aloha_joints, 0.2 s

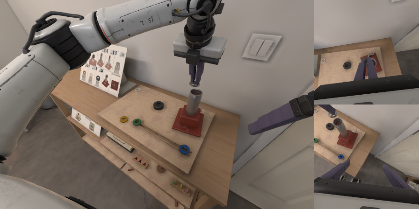R joints 101 52 -64 128 -84 104 66, 398 -189 241, 38 7 -92, 17 -98 0, 128. L joints 105 18 -81 84 -99 89 53, 578 34 241, 45 -10 -89, -22 -98 0, 9. Torso joints 344. Base. Head 21 41. Camera 149 30 461, 71 27 -65, 35 -94 0
[1.836, 0.321, -1.414, 1.466, -1.728, 1.555, 0.927, 0.07, 1.766, 0.913, -1.113, 2.228, -1.462, 1.817, 1.145, 1.00, 0.344, 0.000, 0.000, 0.000, 0.360, 0.713]

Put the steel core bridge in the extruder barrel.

[1.824, 0.305, -1.422, 1.496, -1.739, 1.548, 0.971, 0.00, 1.766, 0.913, -1.113, 2.228, -1.463, 1.817, 1.145, 1.00, 0.344, 0.000, 0.000, 0.000, 0.361, 0.713]
